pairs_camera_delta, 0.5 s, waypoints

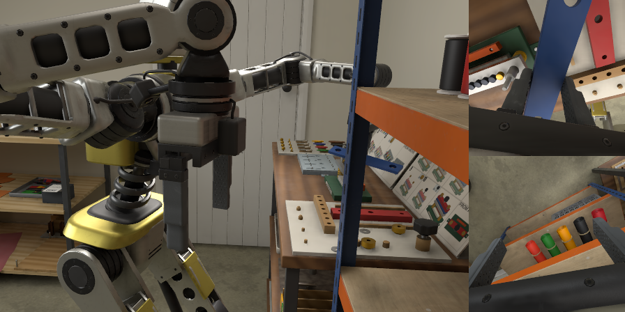R -36 68 462, -2 97 24, 33 -22 92, 110. L 330 -1 1078, -9 95 31, -63 19 -75, 38. Base. Camera 399, 2 -97 -24

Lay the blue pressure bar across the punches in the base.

R: position x=+0 y=+0 z=+0 | L: position x=+9 y=-36 z=+107 rotation rx=-8.0 ry=+37.0 rz=+17.0 grip=-38 | base forward=+0 left=+0 turn_left=+0.0
